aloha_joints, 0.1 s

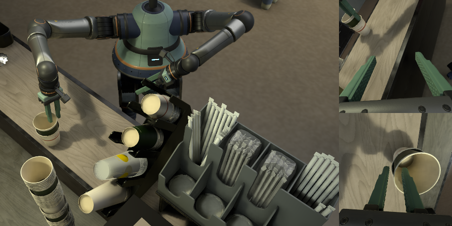R joints 134 59 -126 79 -77 94 -24, 475 -448 1181, 9 -9 -99, 60 -79 13, 25. L joints 127 22 -119 100 -7 35 -91, 393 -97 1216, -10 -81 -58, -87 36 -35, 80. Torso joints 432. Camera 1353 -217 2258, -61 16 -78, 18 98 6
[2.217, 0.388, -2.081, 1.740, -0.115, 0.619, -1.594, 1.00, 2.333, 1.031, -2.195, 1.373, -1.336, 1.636, -0.422, 0.31, 0.432]

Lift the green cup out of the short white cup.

[2.217, 0.388, -2.081, 1.740, -0.115, 0.620, -1.594, 1.00, 2.331, 1.029, -2.195, 1.368, -1.333, 1.637, -0.424, 0.24, 0.432]
